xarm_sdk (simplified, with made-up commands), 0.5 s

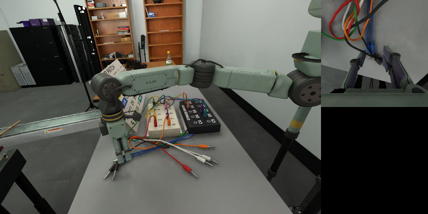R 842 253 56, 0 0 -100, -61 80 0, 46. Base. Camera 602 595 447, 22 -84 -49, -97 -22 -6
arm.set_servo_cartesian([842.4, 252.6, 55.8, 180.0, 0.1, -142.7])
arm.set_gripper_position(326)
base.move(0.0, 0.0, 0.0)

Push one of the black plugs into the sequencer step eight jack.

arm.set_servo_cartesian([842.3, 252.6, 88.5, 180.0, 0.1, -142.7])
base.move(-0.2, -0.1, 0.0)
